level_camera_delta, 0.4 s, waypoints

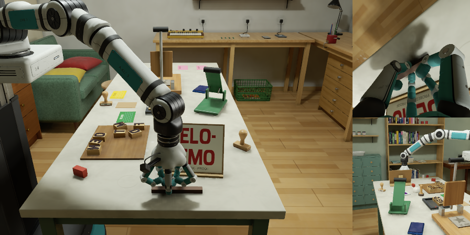R -24 539 715, 0 100 0, 1 0 100, 16, tips 0 -12 148, 25 -8 109, 10 15 147, -9 15 147, -25 -8 108. Base. Camera 558, 0 40 91, 100 0 0

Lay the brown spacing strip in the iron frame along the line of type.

R500436508500500499485t500513493i500501500m499492496r502491496l500500500 B500501500
